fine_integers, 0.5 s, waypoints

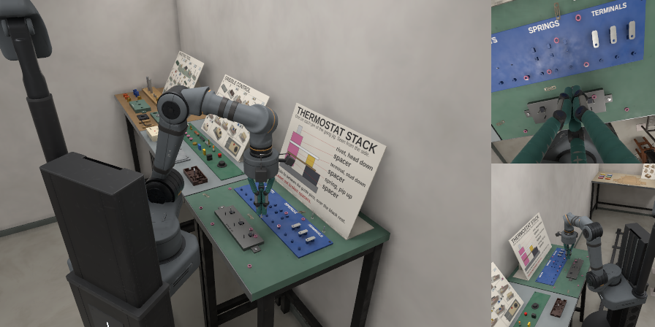R 290 -219 66, 2 -1 -100, -5 -100 1, 3. Base. Camera -506 -617 713, 76 43 -48, 49 -87 -1
28961,-21859,6645,31304,-751,244,264,0,0,0

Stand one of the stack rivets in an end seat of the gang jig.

21059,-20297,5828,31340,-750,60,0,-4,4,3
